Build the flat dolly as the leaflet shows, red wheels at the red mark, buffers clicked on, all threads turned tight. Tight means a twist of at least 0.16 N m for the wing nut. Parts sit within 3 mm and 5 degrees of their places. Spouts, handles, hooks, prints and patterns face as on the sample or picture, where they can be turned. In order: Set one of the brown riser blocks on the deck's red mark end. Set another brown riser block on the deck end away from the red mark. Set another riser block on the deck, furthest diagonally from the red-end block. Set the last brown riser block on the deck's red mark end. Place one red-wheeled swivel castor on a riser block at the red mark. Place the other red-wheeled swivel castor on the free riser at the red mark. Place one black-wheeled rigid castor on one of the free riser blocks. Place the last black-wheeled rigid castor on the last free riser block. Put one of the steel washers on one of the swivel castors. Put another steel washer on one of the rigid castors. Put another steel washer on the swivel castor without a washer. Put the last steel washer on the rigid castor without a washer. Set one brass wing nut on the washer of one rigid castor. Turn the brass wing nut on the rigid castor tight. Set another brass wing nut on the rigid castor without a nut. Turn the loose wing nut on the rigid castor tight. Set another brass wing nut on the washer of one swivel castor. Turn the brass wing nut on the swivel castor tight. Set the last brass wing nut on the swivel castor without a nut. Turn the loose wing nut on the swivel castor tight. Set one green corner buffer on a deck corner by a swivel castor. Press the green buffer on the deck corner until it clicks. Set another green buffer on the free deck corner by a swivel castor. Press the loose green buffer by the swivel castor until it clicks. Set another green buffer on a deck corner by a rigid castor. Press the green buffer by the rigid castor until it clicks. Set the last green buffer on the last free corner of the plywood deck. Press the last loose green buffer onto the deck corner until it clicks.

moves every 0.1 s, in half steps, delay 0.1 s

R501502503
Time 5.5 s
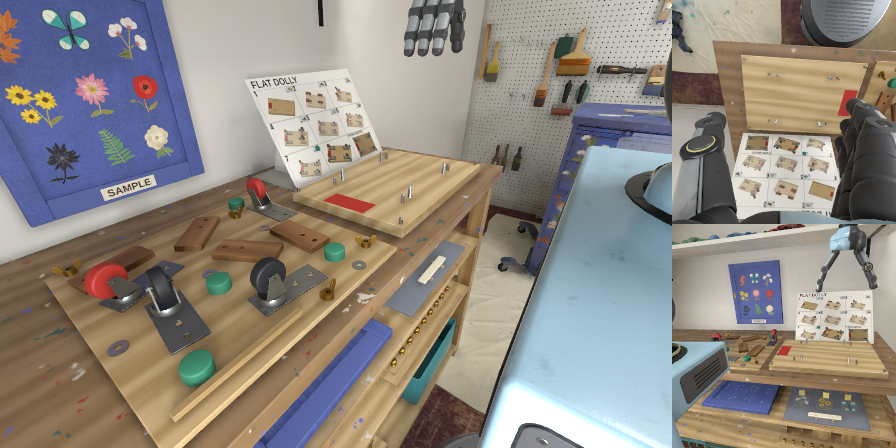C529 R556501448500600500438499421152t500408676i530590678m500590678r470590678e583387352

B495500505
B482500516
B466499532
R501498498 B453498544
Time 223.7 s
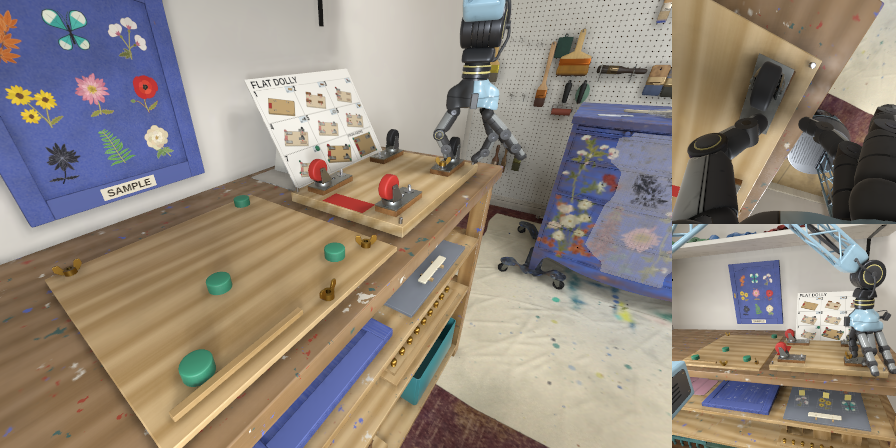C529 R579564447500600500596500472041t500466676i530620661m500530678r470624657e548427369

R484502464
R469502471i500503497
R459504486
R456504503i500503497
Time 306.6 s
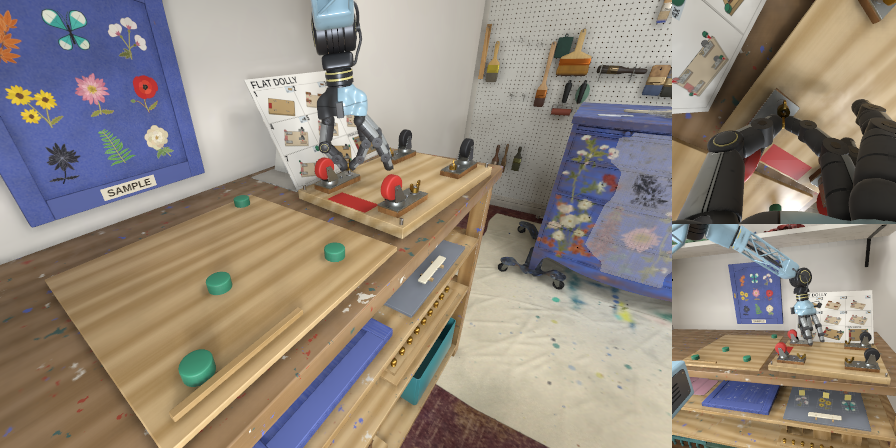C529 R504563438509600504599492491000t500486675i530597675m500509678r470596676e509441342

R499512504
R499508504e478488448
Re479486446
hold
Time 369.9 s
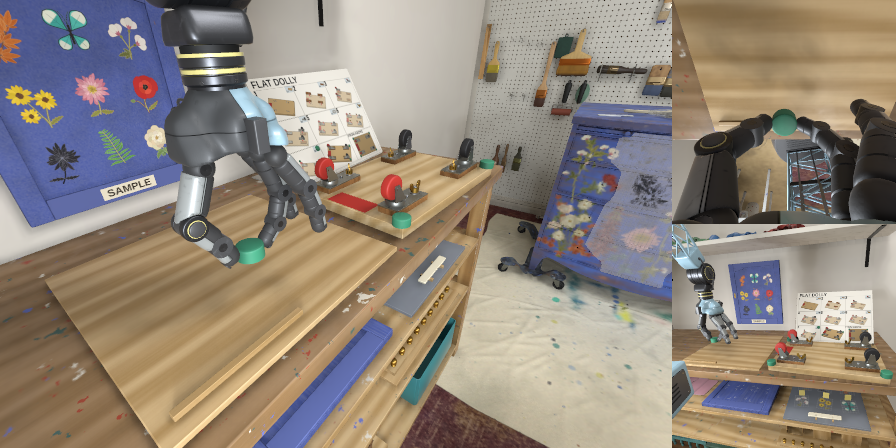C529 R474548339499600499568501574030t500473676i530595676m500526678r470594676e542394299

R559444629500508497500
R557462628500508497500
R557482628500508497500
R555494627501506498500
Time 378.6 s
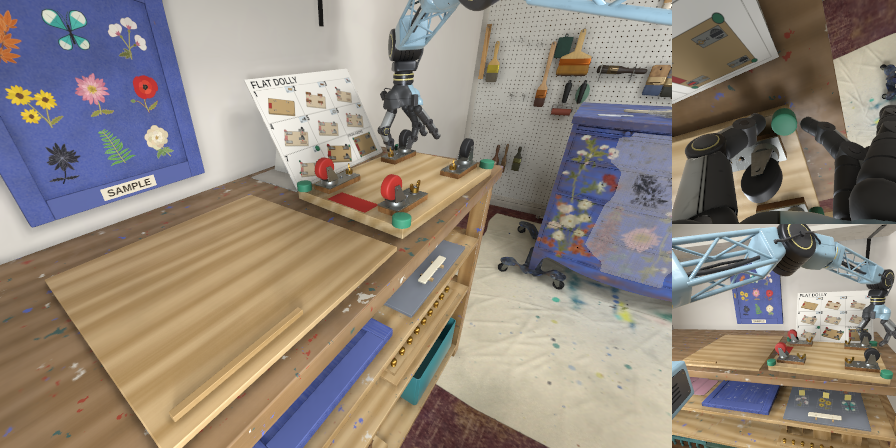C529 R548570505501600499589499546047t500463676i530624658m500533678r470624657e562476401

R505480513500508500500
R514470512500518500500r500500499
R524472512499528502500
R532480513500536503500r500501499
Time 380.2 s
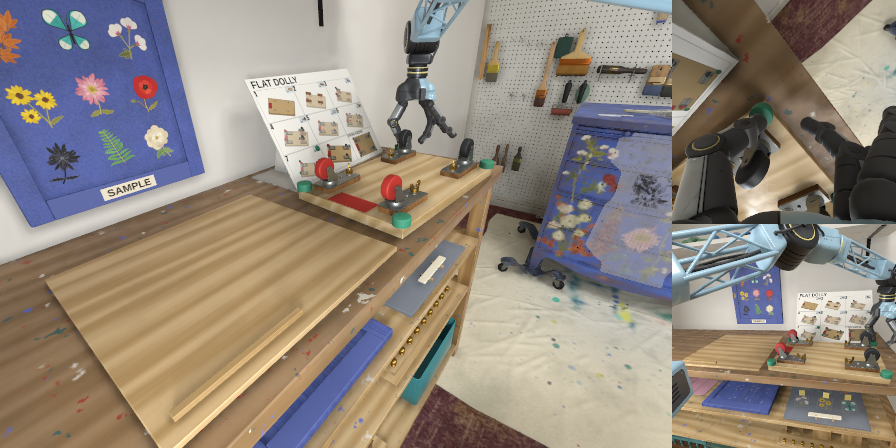C529 R556566506498600500599502513045t500465675i530624657m500533678r470623659e566472401

R499540509t500499502
R499540509
R499540509500502493500
hold
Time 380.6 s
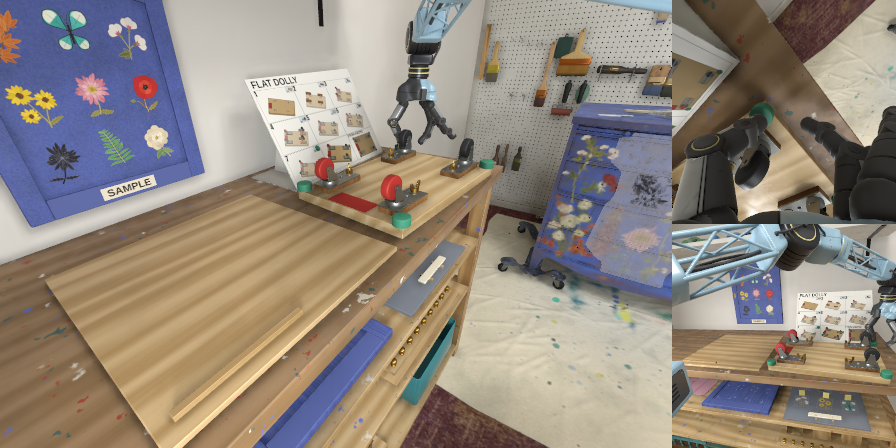C529 R556567506496600500599504513045t500465675i530624657m500533678r470623659e567473401

hold
R500526510t500495503m500503500
R500512510t500490503m500506500
R498502510t500486502m500510500
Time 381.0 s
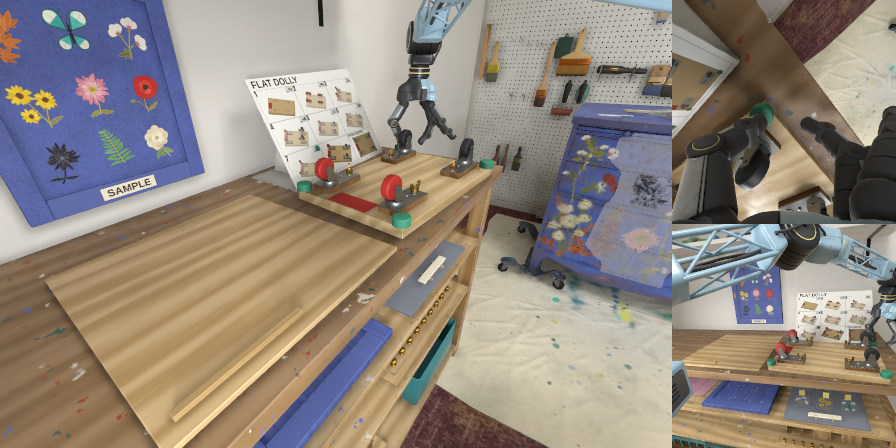C529 R557566506496600500599504513047t500464676i530624657m500534678r470623659e567472401

R494492508t500482501m500511500
R491490509t500478500m500512500
R496486509t500487499m500512500
R500482510t500492499m500511500
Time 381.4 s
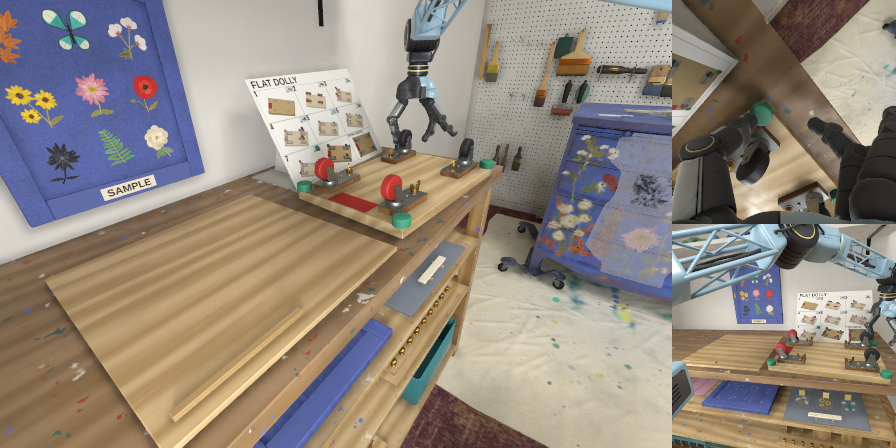C529 R557565506499600500599501513074t500448677i530624657m500545678r470623659e566471400

R500466510t500498499m500508500
R499446509
R498430506
R496424492
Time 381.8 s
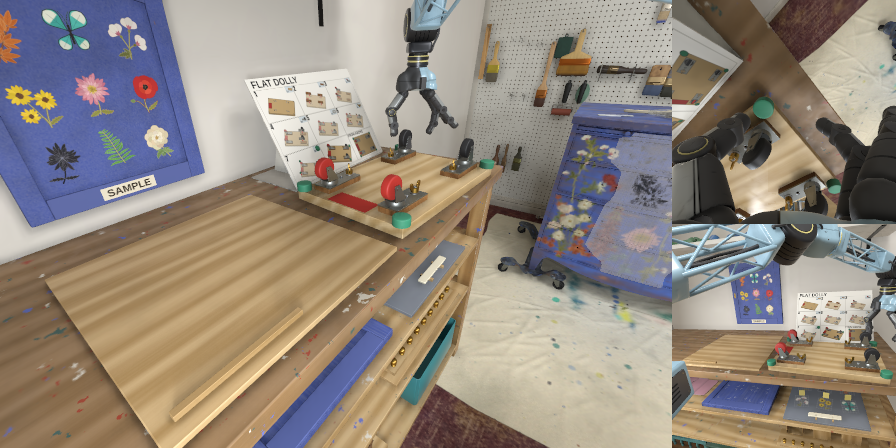C529 R557557506500600500599500513091t500441676i530624657m500556678r470623659e566468399

R494426474
R491436447
R488452426
R488472413r500503497
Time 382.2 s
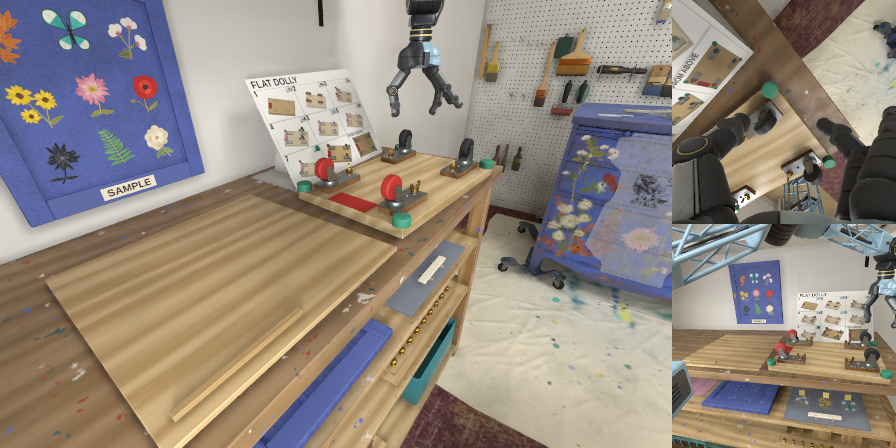C529 R556542499500600501599500512092t500441676i530624657m500556678r470623659e563452393

R487486410
R489496424
R492500445
R496504471
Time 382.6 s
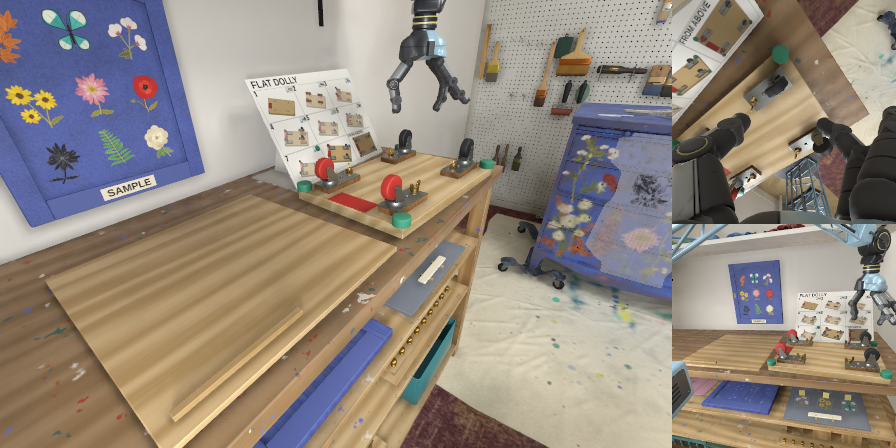C529 R553537481499600501599500512091t500442676i530624657m500556678r470622659e557433379

R498506489
hold
R497502505
hold
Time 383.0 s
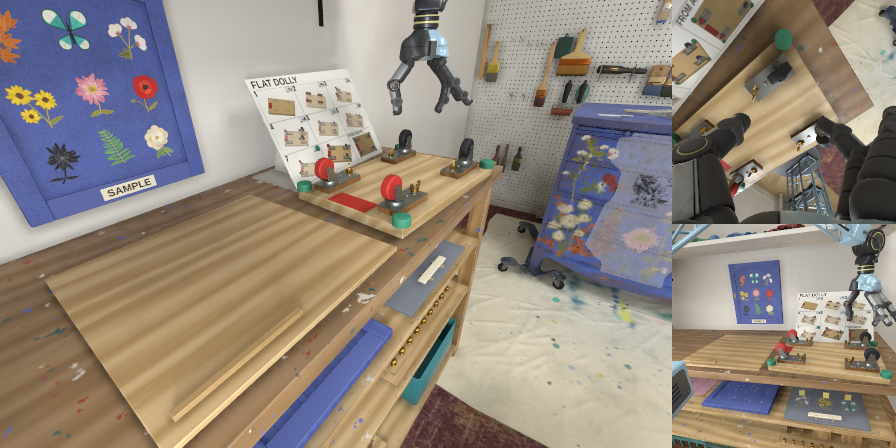C529 R553538476500600501599500512091t500442676i530624657m500556678r470622659e556429375

hold
hold
hold
hold
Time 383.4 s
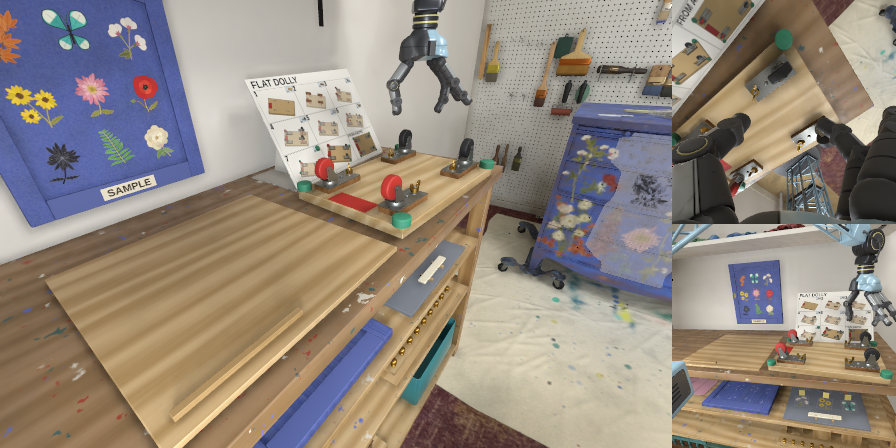C529 R553538476500600500599500513091t500442676i530624657m500556678r470622659e556430375

hold
hold
hold
hold
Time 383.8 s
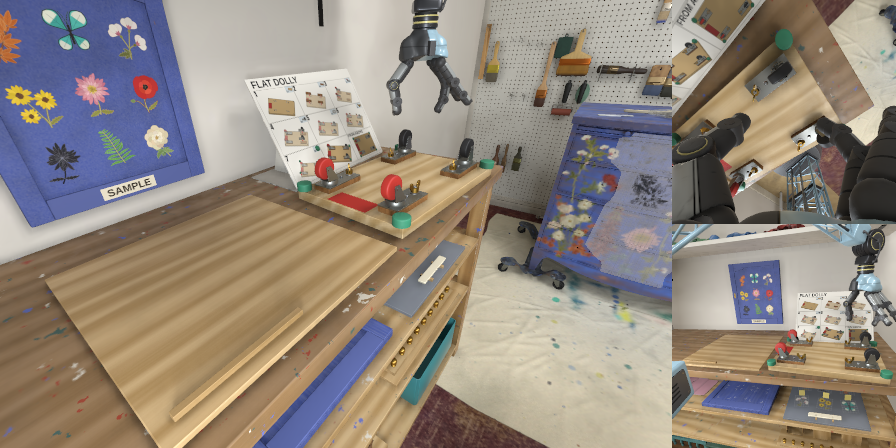C529 R553538476500600500599500513091t500442676i530624657m500556678r470622659e556430375

hold
hold
hold
hold
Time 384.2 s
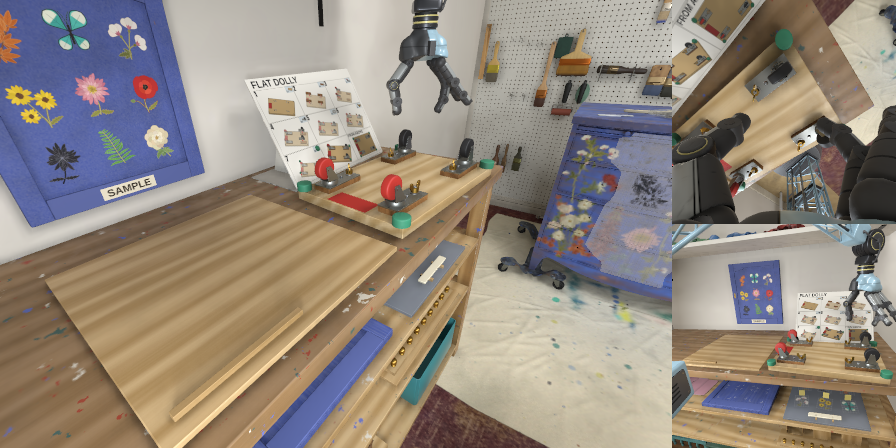C529 R553538476500600500599500513091t500442676i530624657m500556678r470622659e556430375

done
